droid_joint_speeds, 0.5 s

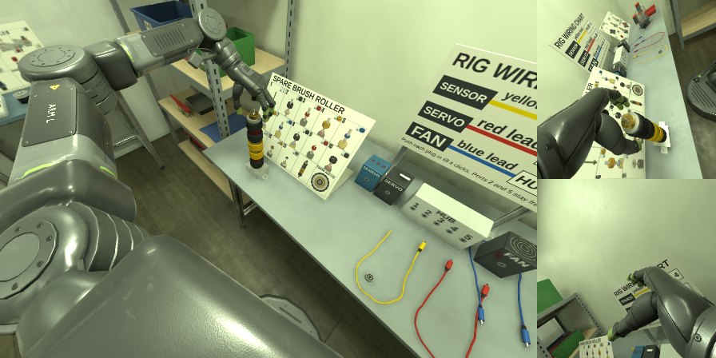R joints 153 25 145 128 112 96 85, 410 -296 438, 46 89 0, 82 -42 39, 96, tips 15 -12 123, 21 106 124, 4 106 125, -13 107 122, -28 104 102. L joints 102 63 -100 74 132 -77 -71, 483 358 264, 0 -3 -100, -20 98 -3, 71, tips 15 -3 124, 24 -87 126, 6 -91 125, -10 -40 66, -22 -39 60. Torso joints 386. Base. Head 31 52. Camera 55 41 622, 53 32 -79, 52 -85 0

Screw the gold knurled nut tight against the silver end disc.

[0.01, -0.01, 0.00, 0.00, 0.00, -0.01, 0.01, 0.00, 0.000, 0.000, 0.000, 0.000, 0.000, 0.000, 0.000, 0.000, 0.000, 0.000, 0.000, 0.000, 0.000, 0.000, 0.000, 0.32, 0.31, -0.28, 0.70, -0.84, 0.70, 1.72, 0.62, 0.000, -0.031, 0.000, 0.000, 0.029, 0.000, 0.000, 0.030, 0.000, 0.000, 0.000, 0.000, 0.000, 0.000, 0.000, -0.004, 0.000, 0.000, 0.000, 0.00, 0.00]
